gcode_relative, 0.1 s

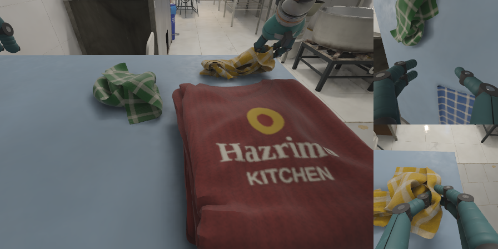R 745 -244 869, 64 -14 -75, -4 -99 15, 0, tips 0 -10 146, 12 4 148, -12 6 147. L 416 254 960, 47 -1 -88, -88 1 -47, 69, tips 0 44 146, 12 -42 147, -12 -42 146. Base. Head 0 40. Camera 193 0 1055, 76 0 -64, 0 -100 0

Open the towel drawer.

T1 G91 G1 X-1.3 Y2.0 Z11.0 A0.0 B0.0 C0.0 S0.5
T2 G91 G1 X0.0 Y0.0 Z0.0 A0.0 B0.0 C0.0 S69.6
